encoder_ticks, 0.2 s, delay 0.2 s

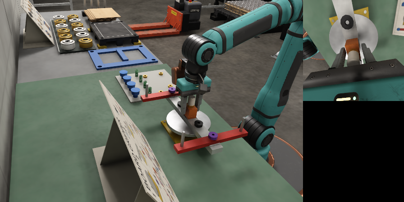R joints -8 -14 119 0 76 98, 498 58 103, 0 0 -100, 100 -1 0, 46. Base. Camera 942 716 632, -34 -77 -54, -92 38 4
1963,1885,3397,2048,2909,3163,46,0,0,2048

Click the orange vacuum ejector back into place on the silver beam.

1962,1886,3399,2048,2907,3164,6,0,0,2048
